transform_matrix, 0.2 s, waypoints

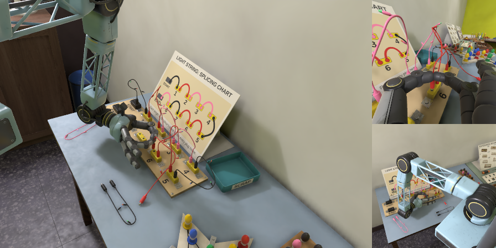R 590 -121 88, 10 -99 -11, -99 -10 -2, 0, tips 0 -12 159, 30 105 171, 0 6 162, -30 106 171. Base. Camera -15 -559 751, 70 36 -61, 52 -85 9
matrix: -0.011 -0.995 0.101 0.590 -0.111 -0.100 -0.989 -0.121 0.994 -0.022 -0.109 0.088; gripper: 0.000; thumb: 0.000 -0.012 0.159; index: 0.030 0.105 0.171; middle: 0.000 0.006 0.162; ring: -0.030 0.106 0.171
base: 0.000 0.000 0.000

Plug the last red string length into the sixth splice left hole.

matrix: -0.011 -0.995 0.101 0.589 -0.111 -0.099 -0.989 -0.123 0.994 -0.022 -0.109 0.085; thumb: 0.000 -0.003 0.154; index: 0.030 0.101 0.174; middle: 0.000 -0.008 0.153; ring: -0.030 0.101 0.174
